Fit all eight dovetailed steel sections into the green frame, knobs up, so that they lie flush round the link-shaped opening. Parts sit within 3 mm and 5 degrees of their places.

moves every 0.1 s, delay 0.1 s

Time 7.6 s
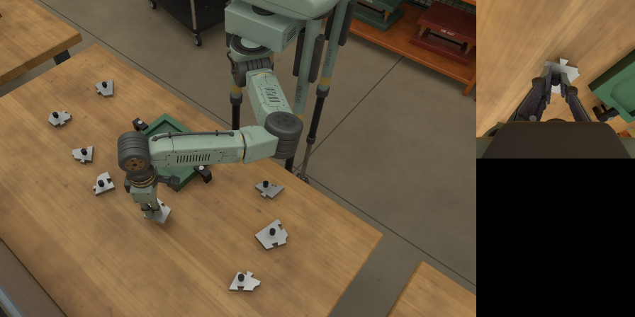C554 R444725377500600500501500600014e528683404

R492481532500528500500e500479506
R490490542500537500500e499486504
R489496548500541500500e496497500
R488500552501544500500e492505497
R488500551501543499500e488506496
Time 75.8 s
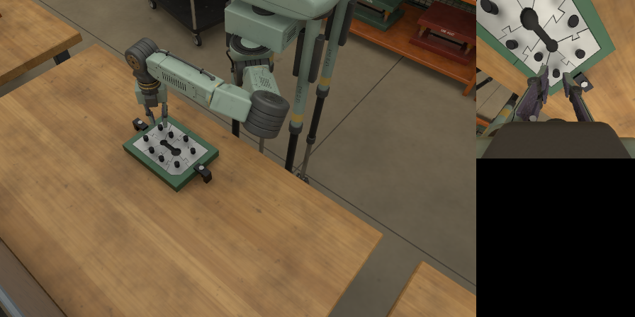C554 R439719451500600500401500488026e518669408

R520453465500500500540
R518464470500500500540
R513477480500500499540
R506490490499500499540
R502497496499500499532
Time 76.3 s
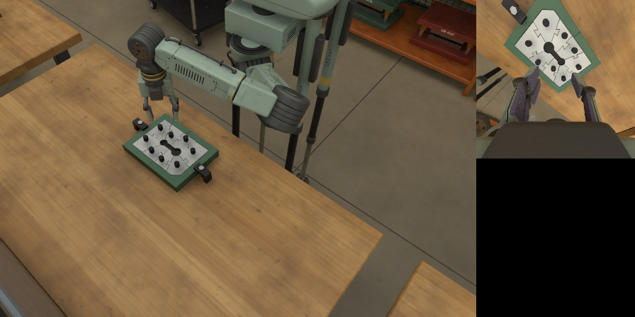C554 R448700437500600501401500488062e529667410

hold
R499500500500500500500
hold
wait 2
R499501500
hold
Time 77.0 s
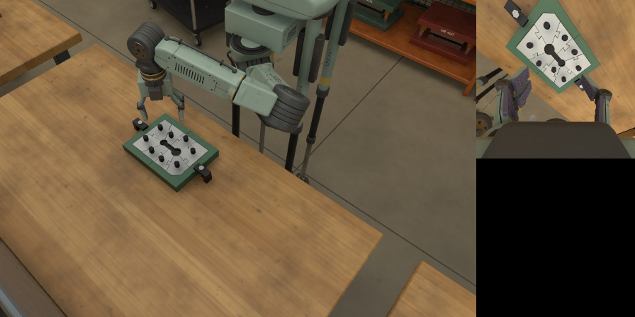C554 R448700437500600500401500488090e529666410

hold
hold
hold
hold
hold
